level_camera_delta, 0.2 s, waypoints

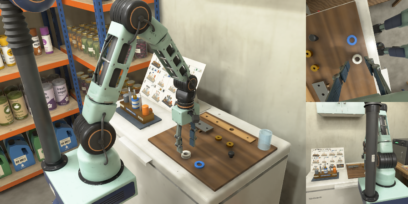R 89 714 968, 0 100 0, -81 0 -59, 57. Base. Camera 784, -3 46 89, 100 7 0

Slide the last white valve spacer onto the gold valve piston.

R500513500 B500500500
